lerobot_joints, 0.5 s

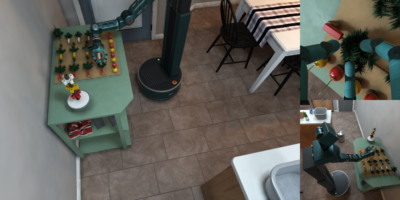R joints -2 46 50 61 -78 103, 658 168 899, 11 38 -92, -23 -89 -40, 38, tips 0 -27 152, 24 14 152, -24 14 152. Torso joints 665. Base. Camera 817 1277 2048, -25 -47 -85, -89 45 2
{"j1.pos": -1.8, "j2.pos": 46.4, "j3.pos": 49.9, "j4.pos": 61.2, "j5.pos": -77.6, "j6.pos": 102.8, "grip.pos": 26, "thumb_x.pos": 0.0, "thumb_y.pos": -27.4, "thumb_z.pos": 152.1, "index_x.pos": 23.6, "index_y.pos": 13.6, "index_z.pos": 152.4, "middle_x.pos": -23.6, "middle_y.pos": 13.6, "middle_z.pos": 152.4, "t1.pos": 664.9, "forward.pos": 0.0, "left.pos": 0.0, "turn_left.pos": 0.0}

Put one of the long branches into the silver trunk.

{"j1.pos": -1.8, "j2.pos": 46.2, "j3.pos": 49.6, "j4.pos": 61.3, "j5.pos": -77.3, "j6.pos": 102.3, "grip.pos": 19, "thumb_x.pos": 0.0, "thumb_y.pos": -22.5, "thumb_z.pos": 152.1, "index_x.pos": 18.8, "index_y.pos": 10.6, "index_z.pos": 152.5, "middle_x.pos": -19.4, "middle_y.pos": 11.5, "middle_z.pos": 152.3, "t1.pos": 664.8, "forward.pos": 0.0, "left.pos": 0.0, "turn_left.pos": 0.0}
